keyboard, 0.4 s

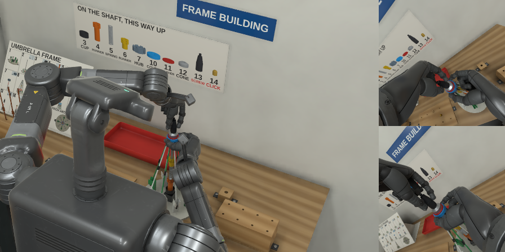R 12 965 1239, -61 26 75, 77 0 63, 22, tips 16 21 124, 16 72 125, 6 45 62, -11 43 56, -22 42 51. L 8 915 1242, -1 100 -2, -44 -2 -90, 0, tips 3 -37 125, 27 -58 126, 7 -45 69, -10 -41 61, -21 -40 56. Base. Camera 1247, 4 59 80, 100 -6 0

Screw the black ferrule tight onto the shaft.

R> x15 L> a1 f1 z11 thumb 11 9 0 index -10 -8 -1
